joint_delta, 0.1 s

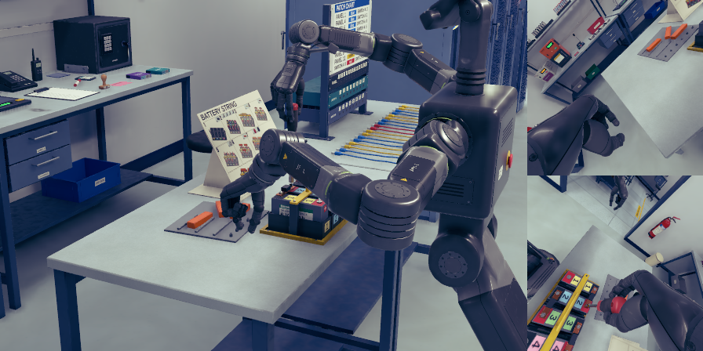R joints 110 39 -93 81 119 -81 -38, 490 -156 321, 0 -20 -98, 14 97 -20, 27, tips 17 26 125, 22 68 128, 3 69 129, -10 40 66, -22 39 60. L joints 134 96 -127 128 75 -65 26, 367 372 201, 0 0 -100, -99 17 0, 6, tips 16 -32 124, 16 -62 126, 6 -43 74, -10 -40 66, -22 -39 59. Torso joints 375. Base. Camera -306 1658 792, 42 -85 -31, -90 -44 0

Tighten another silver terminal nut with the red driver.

R500500500500500499500486t500515496i499493499m501492498r500500500l500500500 L500500500500500500500501t500500500i500500500m500500500l500500499 B500500500
